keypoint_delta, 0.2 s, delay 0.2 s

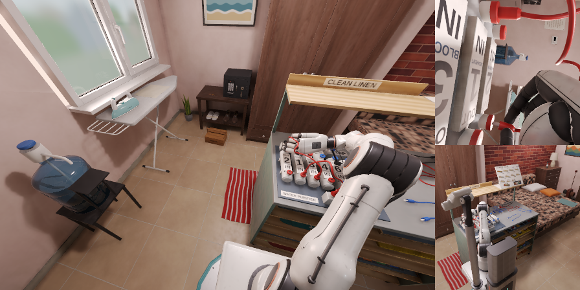R 396 579 611, -41 52 75, -90 -11 -41, 0, tips 24 51 154, 26 79 157, 9 64 88, -15 61 79, -32 60 72. Base. Head 14 43. Camera 1541, 0 69 73, 100 0 0

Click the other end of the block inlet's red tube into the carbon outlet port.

R502502497500500500500500500t503518491i504482490m500500500r500500500l501500500 B500500500
